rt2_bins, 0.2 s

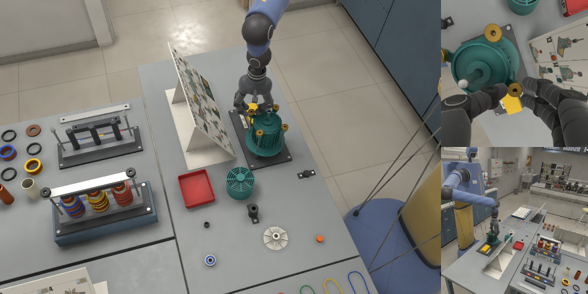R 675 -391 195, 2 -1 -100, 92 -39 2, 21, tips 0 -22 176, 15 21 178, -15 21 178. Base. Camera 1033 484 1357, -15 -54 -83, -96 27 0

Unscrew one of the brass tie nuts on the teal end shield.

0 128 128 128 128 128 127 220 128 128 128 128 128 128 128 128 128 128 128 128
